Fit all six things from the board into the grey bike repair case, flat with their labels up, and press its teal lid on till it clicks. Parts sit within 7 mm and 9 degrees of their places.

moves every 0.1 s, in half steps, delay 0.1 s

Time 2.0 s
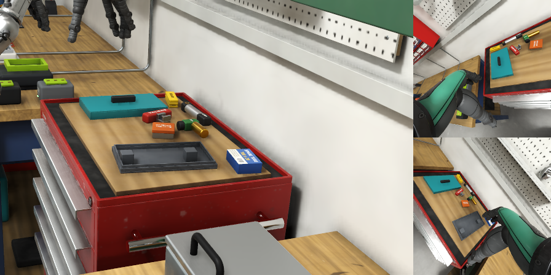C520 R451558554500600500566500575096t515488623i521606624m504606625r487607622l472604602e410566479 L391574632500600500434500425096t515512623i521394624m504394625r487393622l472396602e303557650

hold
B502497496
B507490486
R503500499 B514479471
L509502497 B522468455
B527458442
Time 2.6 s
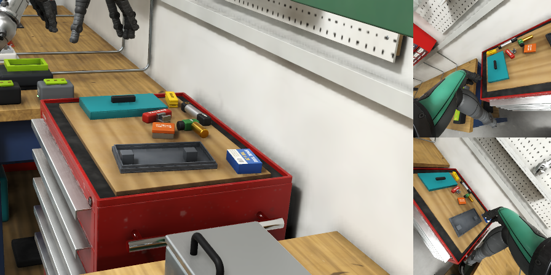C520 R455557546501600500570500571096t515488623i521606624m504606625r487607622l472604602e412566475 L400574627501600500430500428096t515512623i521394624m504394625r487393622l472396602e311557649

B532450432
B534445425
B536442421
B536441420
B535443422
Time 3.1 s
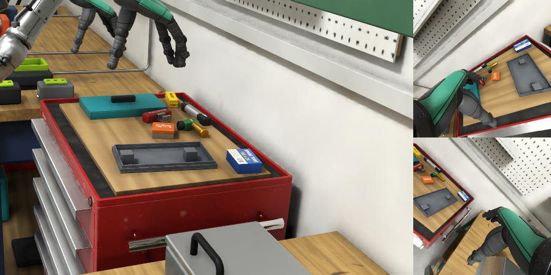C520 R482558501500600500586500552096t515488623i521606624m504606625r487607622l472604602e421566445 L449575593500600500415500448096t515512623i521394624m504394625r487393622l472396602e363557638

B533447427
B529454436
B525462447
B519472460
B512483475
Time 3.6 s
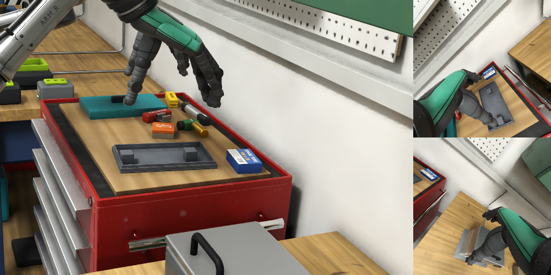C520 R495558455500600501595500531096t515488623i521606624m504606625r487607622l472604602e422566413 L483575552499600501405500468096t515512623i521394624m504394625r487393622l472396602e412557614

hold
hold
hold
hold
hold
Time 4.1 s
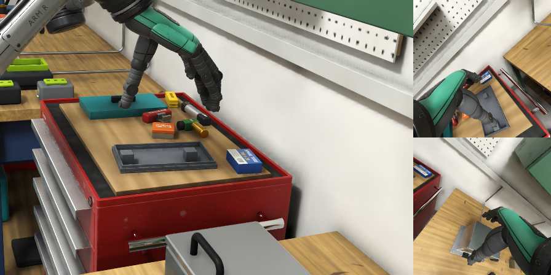C520 R495557450500600500596500529096t515488623i521606624m504606625r487607622l472604602e421566407 L485574548500600500404500471096t515512623i521394624m504394625r487393622l472396602e420557609

hold
hold
hold
hold
hold
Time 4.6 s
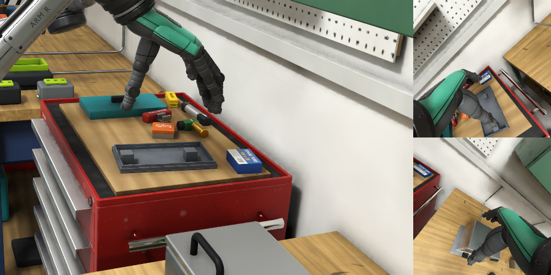C520 R495558450500600500596500529096t515488623i521606624m504606625r487607622l472604602e421566407 L486575547500600500404500471096t515512623i521394624m504394625r487393622l472396602e420557609

Lr500504501
Li501500500m501500500r500524499l501512505
Li502500500m502500500r501558481l505543504
Li502500500r502559455l507563480
Lr502537451l505550456
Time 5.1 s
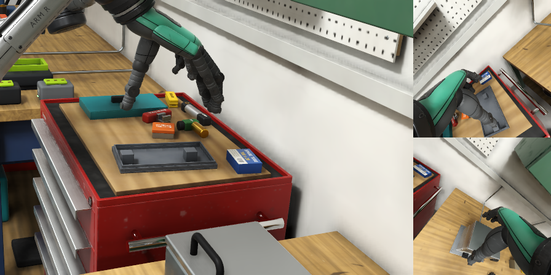C520 R495558450500600500596500529096t515488623i521606624m504606625r487607622l472604602e421566407 L486575547500600500404500471096t515512623i522395624m505394625r488438613l475426609e420557609

Lr501511468l503522458
Lr501501489
Ll500498493
R497500503 L499502504t500497501i501507501m500504500r500499495l500499496
R488500513 L499506516t500491501i501512501m500509500l500499497
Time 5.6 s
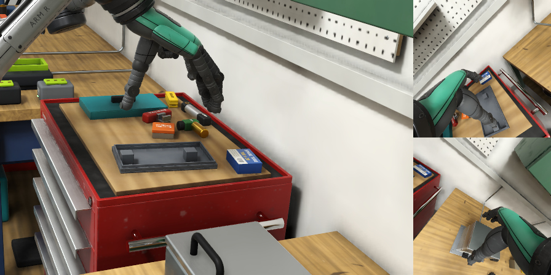C520 R495558450500600500596500529096t515488623i521606624m504606625r487607622l472604602e421566407 L486574547500600500404500471096t515512623i523395624m506394625r490460570l479461562e420557609

R475500526 L499510535t500489501i500514501m500512500
R460498542 L500518561t500489500i500512500m500512500r500500499
R444498558 L498524585500502500500t500488500i500511500m500512500
R429498574 L498532606t500488500i500511500m500512500
R422500582 L498536619500502500500t500486500i500511500m500512500e446534579
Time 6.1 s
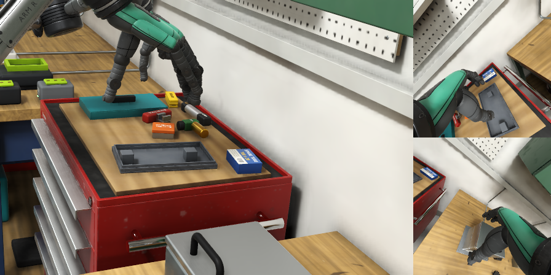C520 R486558459500600500596500529096t515488623i521606624m504606625r487607622l472604602e420567407 L486579561500600500404500472067t515495624i524415626m506412625r490460566l478461560e416561617

R419500586 L499540625500502500500t500488500i500510500m500512500e438532577
R422500582 L498540627500504500500t500490500i500505500m500505500e434532571
R429500572 L499540625t500497500i500503500m500505500e435532561
R441500561 L499540625t500498500m501503500e433530554
R457500545 L499538625500502500500t500498500i500503500e435528547
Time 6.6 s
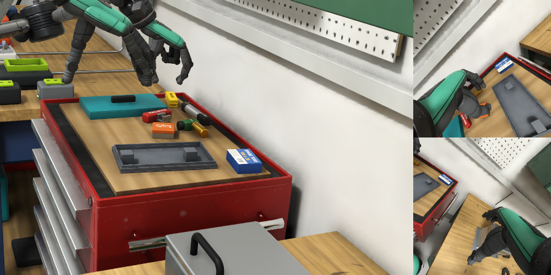C520 R467558479501600500596499528096t515488623i521606624m504606625r487607622l472604602e423564408 L485589592500600500403500474041t515481624i524426626m506425625r490460566l478461560e401569636

R470500528 L499538625t500501500i500501500m500501500e435524540
R486500512 L499540625500502500500t500497500i500502500m500502500e439522533
L499538625501502498500t500499500i500499500m500501500e445516527
R500500500 L497540625
L497538625502502501500
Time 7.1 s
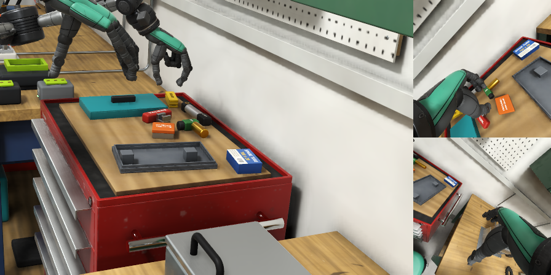C520 R462558484500600500596500529096t515488623i521606624m504606625r487607622l472604602e425561410 L485598620500600500403500476036t515479624i524428626m506428625r490460566l478461560e385575645

L499538625500502500500
L500538626500502500500
L499540625501502498500
L499540623
L499538625501502498500e507506498
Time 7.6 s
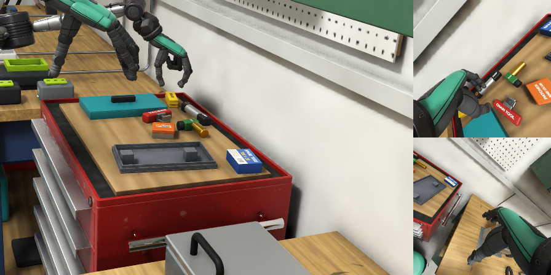C520 R462558484500600501596500529096t515488623i521606624m504606625r487607622l472604602e425561410 L485609655500600500403500478037t515479624i524427626m507428625r490460566l478461560e378579648

L498536619e516502495
L498532606502502501500e524500491
L500528588502502501500
L501518563
L500510540
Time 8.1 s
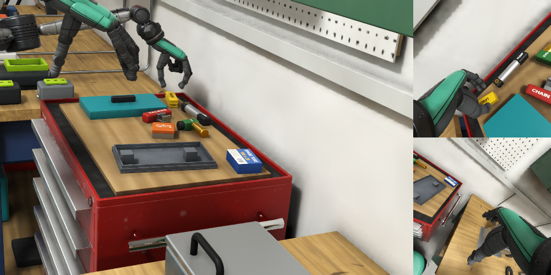C520 R462558484500600500596500529096t515488623i521606624m504606625r487607622l472604602e425561410 L484617679499600499402499479037t515479624i524427626m507428625r490460566l478461560e383580646

L501504517
L498500506
hold
hold
hold
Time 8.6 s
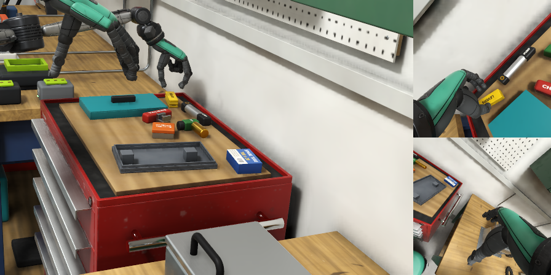C520 R462558484500600500596500529096t515488623i521606624m504606625r487607622l472604602e425561410 L484618685500600500402500479037t515479624i524427626m507428625r490460566l478461560e386580645

L500510500
L499522502
L497534501
L497538501
L500534500
L500526500
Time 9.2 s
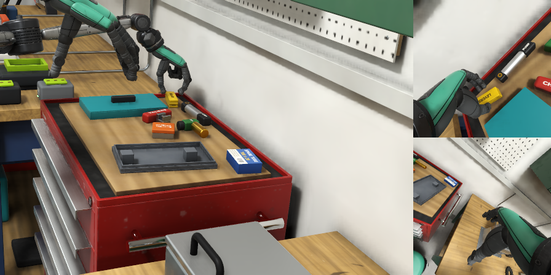C520 R462558484500600500596500529096t515488623i521606624m504606625r487607622l472604602e425561410 L484624685500600500402500479037t515479624i524427626m507428625r490460566l478461560e385583645

hold
L500504500
hold
hold
Lt500495500i500506500m500505500
L500502500
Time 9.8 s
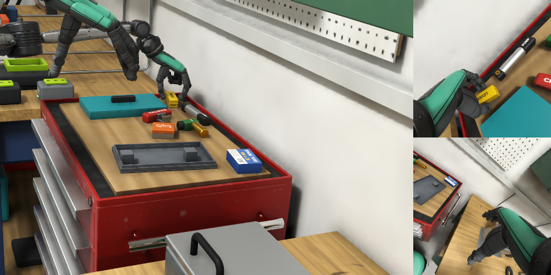C520 R462558484500600500596500529096t515488623i521606624m504606625r487607622l472604602e425561410 L484627685500600500402500479037t515479624i524427626m507428625r490460566l478461560e385584645

Lt500495500i500506500m500505500
Lt500496500i500506500m500505500
Lt500496500i500506500m500505500
Lt500499500i500502500m500501500
Lt500493498i499503498m500502498r500500499l500500499
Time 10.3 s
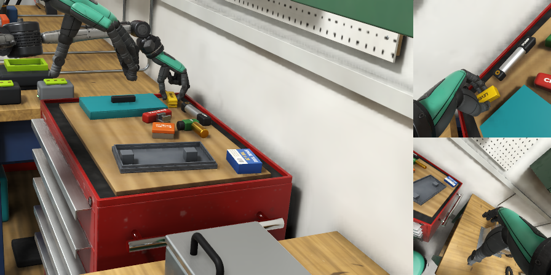C520 R462558484500600500596500529096t515488623i521606624m504606625r487607622l472604602e425561410 L484628685500600500402500479025t515475625i524435626m507435626r490460566l478461560e385584645

Lt501487497i499505498m499504498r500500497l501500497
Lt501484496i499507498m499506498
Lt501486496r500500497l501499497
Lt501486496i499509498m500507498r500500497l501500498
L500496500l500500498
L500490500r500500497l500500498
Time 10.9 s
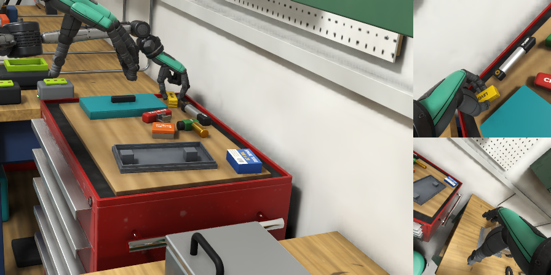C520 R462558484500600500596500529096t515488623i521606624m504606625r487607622l472604602e425561410 L484628685500600500402500479023t515473624i524435626m506434625r490460562l479460556e385584645

L500478500
L498464499r500499497l500499498
L500450492500504500500
L500444479500512500500
L504450453502522501500r500499498l500499498
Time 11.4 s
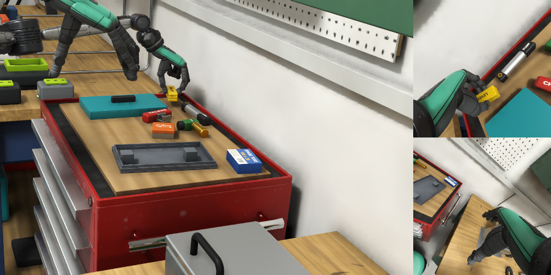C520 R462558484500600500596500529096t515488623i521606624m504606625r487607622l472604602e425561410 L484622685500600500402500480023t515473624i524435626m506435625r490459558l478460553e385582645

L507464425502530501500e486490506
L509478396500538500500e486496506
L509490377500544500500r500499499e490502505
L510498367500546500500
L511502365499548502500
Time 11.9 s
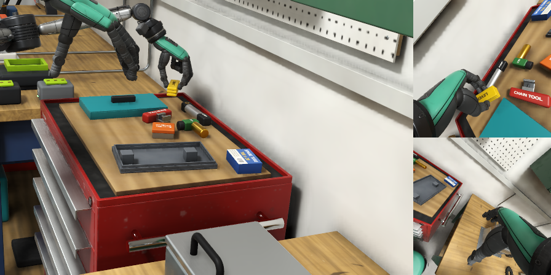C520 R462558484500600500596500529096t515488623i521606624m504606625r487607622l472604602e425561410 L486613665500600501400500507023t515473624i524435626m506435625r490458556l478459551e382580646

L513500366497548501500
L513500366497548501500
L513500366498548499500e529506486
L512500368500548500500e537502482
L512498368500548500500e545504476
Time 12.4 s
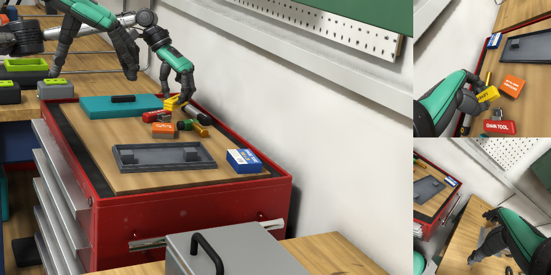C520 R462558484500600500596500529096t515488623i521606624m504606625r487607622l472604602e425561410 L489614631500600501411499546023t515473624i524435626m506435625r490458556l478459551e387583644

L511500365499548502500e551506470
L511500365497548501500e555506465
L512500368498546499500
L511500369500546500500
L511502371500546500500
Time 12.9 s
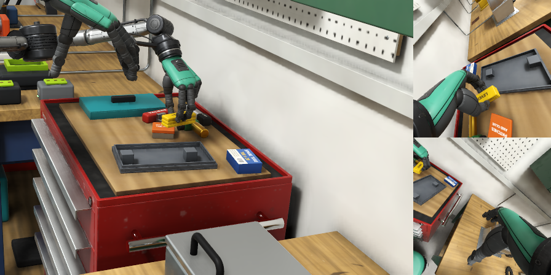C520 R462558484500600500596500529096t515488623i521606624m504606625r487607622l472604602e425561410 L492614598500600501438499578023t515473624i524435626m506435625r490458556l478459551e399584637

L509506383500542500500
L510514402498536499500
L508518427498526499500e533502460
L505518451500516500500
L502510473500510500500
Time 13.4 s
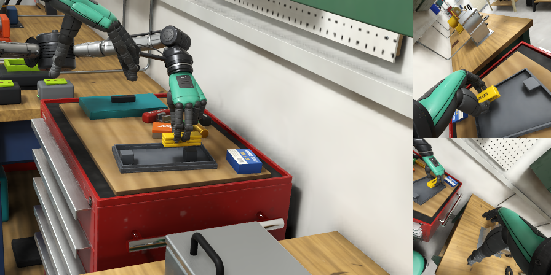C520 R462558484500600500596500529096t515488623i521606624m504606625r487607622l472604602e425561410 L494617571500600501467499594023t515473624i524435626m506435625r490458556l478459551e413586624

L500506487
Lt502486496m500507497r499499500
hold
L500498500
hold
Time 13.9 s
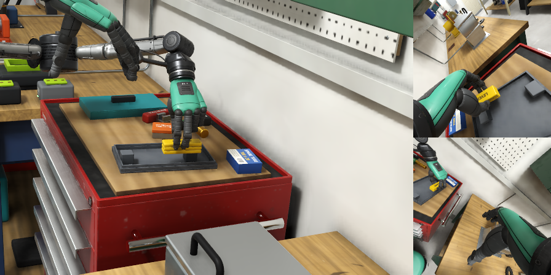C520 R462558484500600500596500529096t515488623i521606624m504606625r487607622l472604602e425561410 L494618567500600501471499596023t515473624i524435626m507435625r490457556l478459551e414586621

hold
hold
L499504502496496499500
L501508504494494498500
L501516504
L499522502
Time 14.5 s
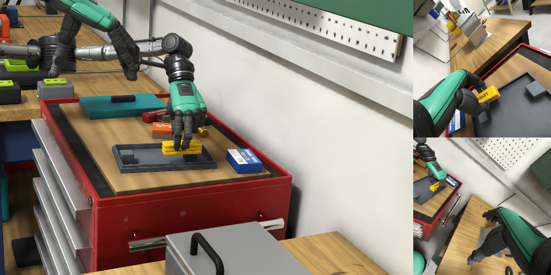C520 R462558484500600500596500529096t515488623i521606624m504606625r487607622l472604602e425561410 L495619568501600498469502595023t515473624i524435626m507435625r489457556l478459551e413587622

L498528499
L500528500
L500524500
L500518500
L500510500
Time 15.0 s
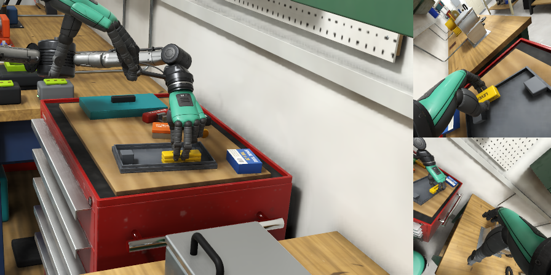C520 R462558484500600500596500529096t515488623i521606624m504606625r487607622l472604602e425561410 L495626568500600498469502595023t515473624i524435626m507435625r489457556l478459551e413590622

hold
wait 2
Lt501493499i499504499m500503499
L498500499t500501500i500501500m500501500
Li500499500m500499500
Lt500501500i500498500m500498500
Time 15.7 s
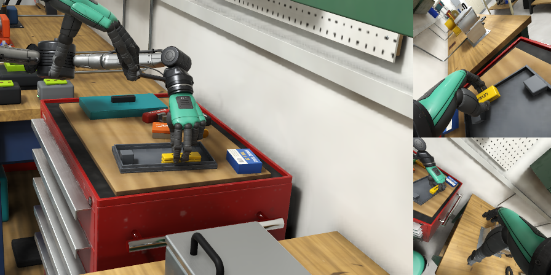C520 R462558484500600500596500529096t515488623i521606624m504606625r487607622l472604602e425561410 L495627568501600498469502595024t515475624i524435626m507435625r489457556l478459551e412591622

Lt500501500i500497500m500497500
Lt500502500i500497500m500497500
Lt500504500i500494500m500495500r500502503l500500502
Lt500502500r500501503l500501503
Lr500502507l501503504
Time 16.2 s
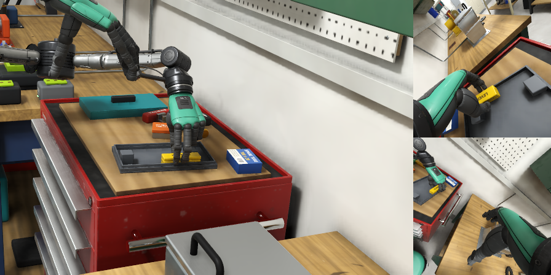C520 R462558484500600500596500529096t515488623i521606624m504606625r487607622l472604602e425561410 L494627568501600498469502595030t515477624i524432626m507431625r489457556l478459551e412591622

L500492500t500503500i500497500m499496500l501502505
L500478500t500509500i500492500m499491500r500500504l500500503
L498462508500498500500t500514500i500487500m500487500r500500502l501500503
L496452520500496500500t500513500i500488500m500488500r500500502
L491452543500492500500l501500502
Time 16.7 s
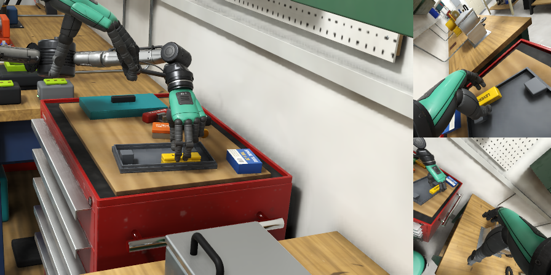C520 R462558484500600500596500529096t515488623i521606624m504606625r487607622l472604602e425561410 L494623568501600498468502595051t515486624i524420626m506420625r490459564l478461557e413589623

L484462572500486500500e468482540
L477476602500482500500r500501501l500500501e454486553
L473490619502480501500e447492555
L471498625501480503500e443498549
L473500626501480503500e445498543
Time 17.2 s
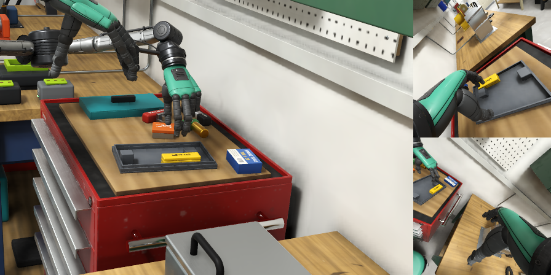C520 R462558484500600500596500529096t515488623i521606624m504606625r487607622l472604602e425561410 L490615587501600499457502590067t515495624i524413626m506412625r490460566l479461560e404586633

L475498628500480500500e448496538
L473500628502480501500e449494534
L471500627502480501500e453492529
L471502625502480501500e461492523
L476506616502482501500
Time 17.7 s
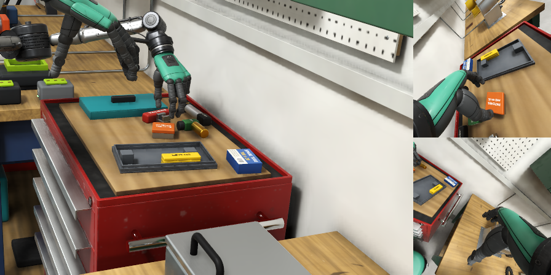C520 R462558484500600501596500529096t515488623i521606624m504606625r487607622l472604602e425561410 L484615619501600500442501581067t515495624i524413626m506412625r490460566l479461560e390585642

L479510600501484503500
L484514577501488503500
L489512555502492501500
L494508532
L496502513500498500500
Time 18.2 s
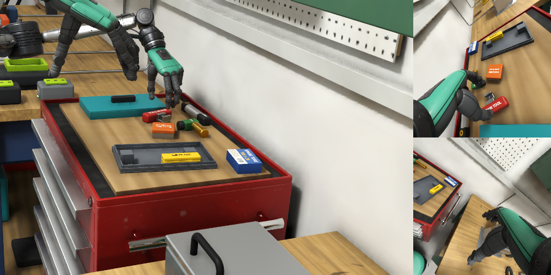C520 R462558484500600500596500529096t515488623i521606624m504606625r487607622l472604602e425561410 L479618642500600500432500574067t515495624i524413626m506412625r490460566l479461560e385584645

hold
hold
hold
hold
L501510498
L501522498
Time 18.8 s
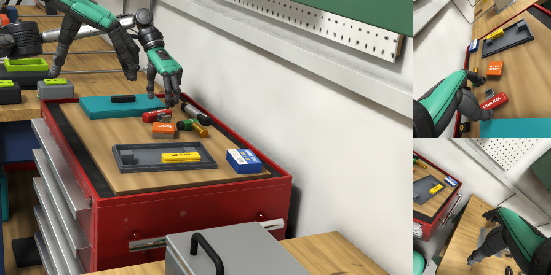C520 R462558484500600500596500529096t515488623i521606624m504606625r487607622l472604602e425561410 L478618644499600500432500573067t515495624i524413626m506412625r490460566l479461560e385585645

L501536498
L501538498
L500534500
L500526500
hold
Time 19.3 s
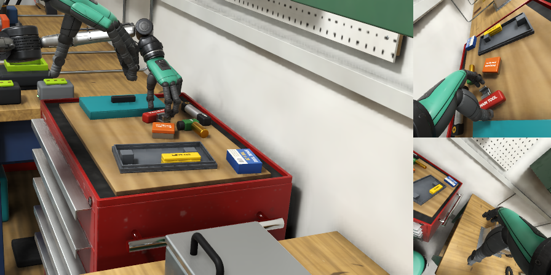C520 R462558484500600500596500529096t515488623i521606624m504606625r487607622l472604602e425561410 L478625643499600500432500573067t515495624i524413626m506412625r490460566l479461560e384587645

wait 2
L500500500
hold
Lt500495500i500503499m500505500
L500500500
Lt500495500i500504500m500505500
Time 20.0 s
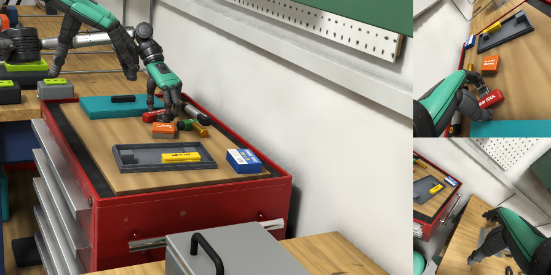C520 R462558484500600500596500529096t515488623i521606624m504606625r487607622l472604602e425561410 L478628643500600500432500573062t515492624i524415625m506415625r490460566l479461560e384588645

Lt500495500i500505500m500505500
L500500500i500505500m500505500
Lt500501500i500505500m500500499
Lt500494500i499502500m500502499r500500499
Lt501485499i499505500m500506499r500500497l501500498
